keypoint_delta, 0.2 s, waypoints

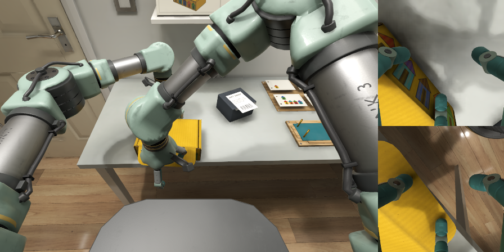R -74 470 263, 1 99 11, -89 6 -44, 77, tips 0 -47 147, 40 23 146, -39 23 147. L -82 475 504, 0 100 5, 6 -5 100, 84, tips 0 50 147, 43 -25 147, -43 -25 147. Base. Head 0 47. Camera 530, 0 74 68, 100 0 0

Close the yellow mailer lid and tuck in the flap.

R499478474502502498494499494t500499500i500500500m498500501 L500500500500499504500500495t500500500i500501501m500500500 B500500500 E500500
